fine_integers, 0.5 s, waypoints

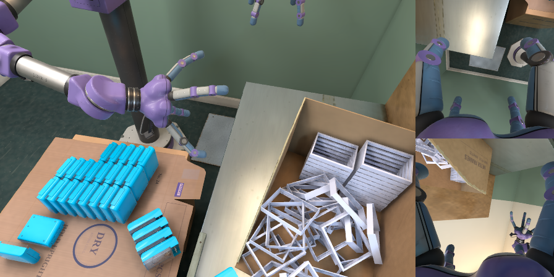R 663 -517 1110, 78 55 -30, -32 76 56, 195, tips 0 -136 159, 138 0 162, 0 138 162, -138 0 162. L 736 -38 1171, 0 0 -100, -46 -89 0, 195, tips 0 110 179, 110 0 179, 0 -110 179, -110 0 179. Camera 871 -1023 1615, -24 60 -77, 93 36 -1
66278,-51659,110967,125,19700,8453,19540,0,-13643,15856,13823,-2,16151,4,13820,16153,-13822,0,16151,73647,-3755,117092,30541,-7354,8,19540,0,10979,17881,10987,2,17877,-3,-10987,17877,-10987,2,17877

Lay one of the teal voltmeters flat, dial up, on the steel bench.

70828,-66961,108206,1954,16549,2659,19540,0,-13638,15859,13803,-2,16189,5,13803,16189,-13803,0,16189,73638,-3740,117085,30547,-7360,-2,19540,0,10979,17881,10987,1,17877,-3,-10987,17877,-10987,2,17877
